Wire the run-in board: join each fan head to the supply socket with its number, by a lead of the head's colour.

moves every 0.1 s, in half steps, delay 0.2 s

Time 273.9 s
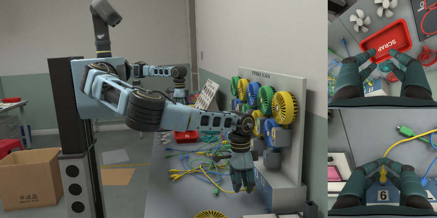C512 R559603436504600501499499600000t518498630i519507631m481515631r481489631e488528408 L522574598500600500548500588026t518521631i519479631m481479631r481521631e460516644

R508500500500498504500
R516500500500498508500
R522502500500500510500
R522504500500500506500
R520506500
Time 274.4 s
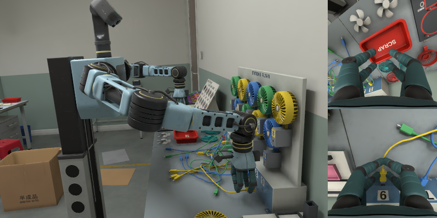C512 R560603436501600501498499600000t518498630i519507631m481515631r481489631e489528409 L522574598500600500548500588026t518521631i519479631m481479631r481521631e460516644

R518506500
R516504500
R516502500
R518500500
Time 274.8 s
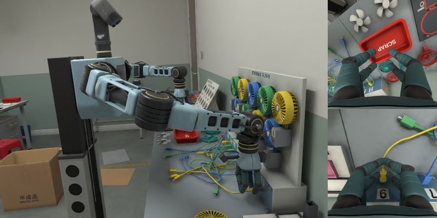C512 R563604437499600501498499600000t518498630i519507631m481515631r481489631e493529413 L522574598500600500548500588026t518521631i519479631m481479631r481521631e460516644

R520500500
R518500500
hold
Ri500456457
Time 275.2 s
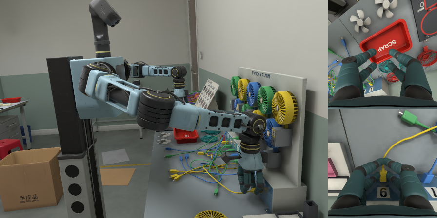C512 R565605436499600501498499600000t518498630i519507631m481515631r481489631e495530415 L521574598500600500548500588026t518521631i519479631m481479631r481521631e461516644

hold
hold
R500500500
R494500500
R492500500
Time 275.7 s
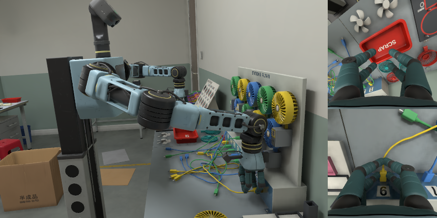C512 R566604436499600501498499600000t518498630i519507631m481515631r481489631e495530416 L521574598500600500548500588026t518521631i519479631m481479631r481521631e461516644

hold
hold
hold
hold
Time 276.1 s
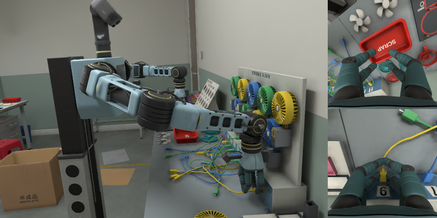C512 R565604436500600501498499600000t518498630i519507631m481515631r481489631e494529415 L522574598500600500548500588026t518521631i519479631m481479631r481521631e461516644

R498500502t501528478i500459463m500457467r500541466
R500500500t500511491i500476483m500473485r500525485
Rt500490500i500503498m500496498r500501498
R500500500t500482501i500514500m500506500r500491500
Ri500517501m500506500r500490500
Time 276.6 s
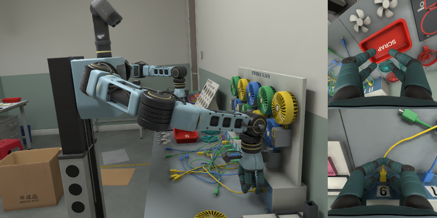C512 R565604436500600501498499600000t518497630i519506630m481515631r481488631e494529415 L522574598500600500548500588026t518521631i519479631m481479631r481521631e460516644

Ri500513502m500506501r500490501
R500498500i500505501m500503501r500496501
Rm500501500
R496492500r500501500
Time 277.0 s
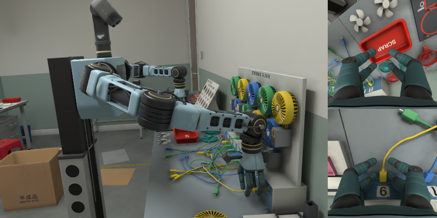C512 R566605436499600501498499600024t518480631i519521631m481521631r481478631e495530415 L522574598500600500548500588026t518521631i519479631m481479631r481521631e460516644

R492488500m500499500
R482478500r500501500
R470468500500498500500i500498500m500499500r500501500
R444460510500490500500t500504499i500492498m500494498r500507498
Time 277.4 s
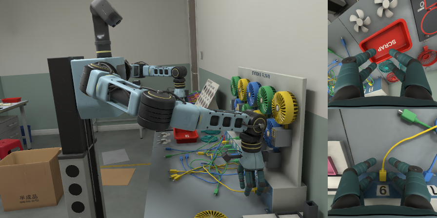C512 R565604437500600501498499600025t519480631i519521631m481521631r481479631e494529415 L522574598500600500548500588026t518521631i519479631m481479631r481521631e460516644

R420456521500478500500t500500501i500499500m500499500r500501500
R396458543500460500500t500504499i500493498m500493498r500507498e446472446
R383464563500444500500t500499501i500502501m500501501r500499501
R385472593500432500500
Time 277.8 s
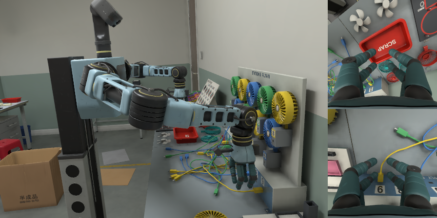C512 R557598438500600500492500600020t519481631i519517631m481518630r481482630e489527409 L522574598500600500548500588026t518521631i519479631m481479631r481521631e460516644

R395482617500426502500i500504501
R415490641500424502500
R431496657500424502500
R443498668500424502500
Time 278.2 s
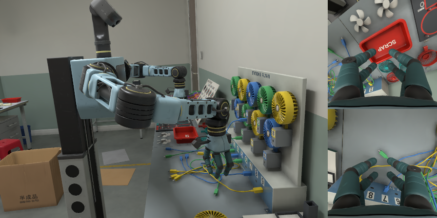C512 R541593452501600500459501591021t519481631i519518631m481518631r481482631e483524403 L522574598500600500548500588026t518521631i519479631m481479631r481521631e461516644

R447500672500424502500e579520577
R449500672500426502500e583518593
R451502670502426500500
R451504668502426500500
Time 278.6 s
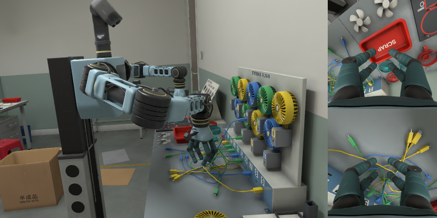C512 R532593478500600499426501567022t519481632i519519631m481518631r481481631e491527411 L522574598500600500548500588026t518521631i519479631m481479631r481521631e461516644

R453510664502428500500
R457516654502436500500
R465524636502446500500
R475536610502462500500
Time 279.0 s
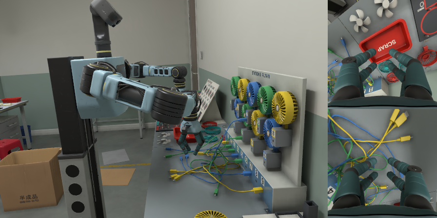C512 R525594504500600499406500534022t519481632i519519631m481518631r481481631e503530428 L522574598500600500548500588026t518521631i519479631m481479631r481521631e461516644

R487544582502476500500
R494542554
R498534532
R500522516
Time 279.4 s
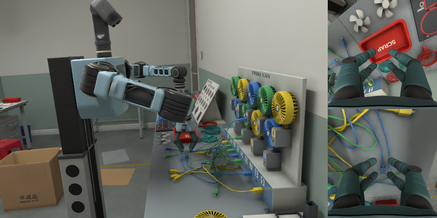C512 R521600521500600499401500513022t519481632i519519631m481518631r481481631e508534445 L522574598500600500548500588026t518521631i519479631m481479631r481521631e461516644

R500512508
hold
hold
hold
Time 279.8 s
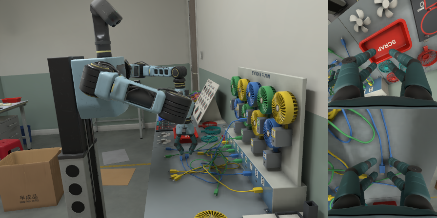C512 R521604525500600500401500512022t519481632i519519631m481518631r481481631e508536450 L522574598500600500548500588026t518521631i519479631m481479631r481521631e461516644

hold
hold
hold
R498500496
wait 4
R500514496498506500500t500501500i500499500m500499500r500501500
